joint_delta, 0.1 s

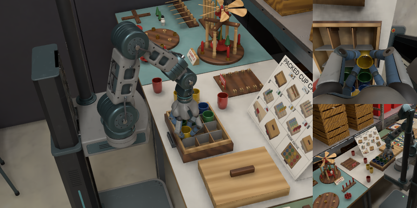R joints 95 -110 10 136 -1 35 -121, 306 -94 77, -1 1 -100, -72 69 1, 40, tips 0 -30 157, 31 0 157, 0 30 157, -30 0 157. Torso joints 590. Base. Camera -5 -1197 1142, 14 77 -63, 97 -24 -7

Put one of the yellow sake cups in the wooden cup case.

R500500499501500499500485t500506498i490500497m500489496r510500497 B500500500
